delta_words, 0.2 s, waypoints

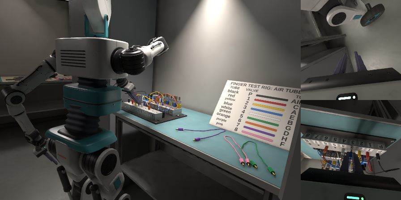R -71 272 1171, 51 73 45, -66 0 75, 12. L -587 694 1089, 42 85 32, -71 52 -47, 30. Base. Camera 1207, 1 21 98, 100 -5 0

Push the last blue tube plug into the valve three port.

R down 4 tipaway 0 close 12 L right 0 B500500500
